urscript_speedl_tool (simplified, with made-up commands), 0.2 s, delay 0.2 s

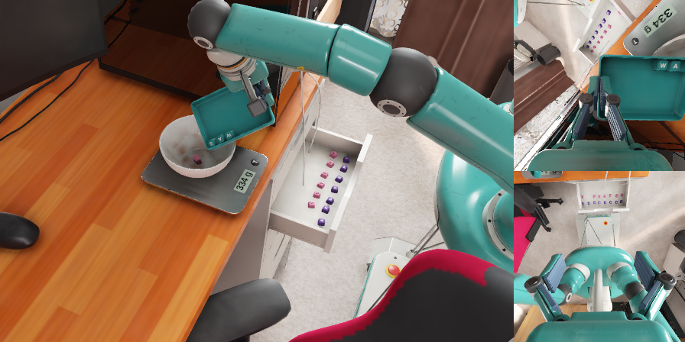R 257 437 874, 0 100 0, 38 0 93, 96. L 60 684 768, 40 87 29, -87 46 -16, 2. Camera 1116, 5 76 65, 100 -7 0

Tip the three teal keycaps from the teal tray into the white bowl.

right: speedl(in_tool([0.000, 0.000, 0.000, 0.00, 0.00, 0.00]), a=5)
right: rq_move(0)
left: speedl(in_tool([-0.031, 0.032, -0.043, 0.24, -0.64, -0.21]), a=5)
left: rq_move(255)
